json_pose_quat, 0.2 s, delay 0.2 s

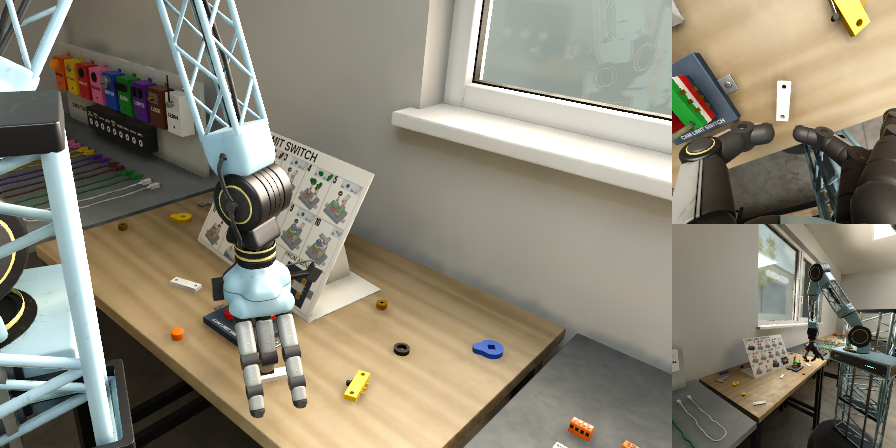R 114 -364 47, 0 0 -100, -100 6 0, 22, tips 0 -24 157, 30 125 157, 0 21 160, -30 124 157. Camera -610 -166 636, 83 -37 -43, -39 -92 3
{"arm": {"position": [0.114, -0.364, 0.047], "rotation": [0.001, 0.685, -0.729, 0.001], "gripper": 0.022, "thumb": [0.000, -0.024, 0.157], "index": [0.030, 0.125, 0.157], "middle": [0.000, 0.021, 0.160], "ring": [-0.030, 0.124, 0.157]}}

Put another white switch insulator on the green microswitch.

{"arm": {"position": [0.114, -0.363, 0.021]}}
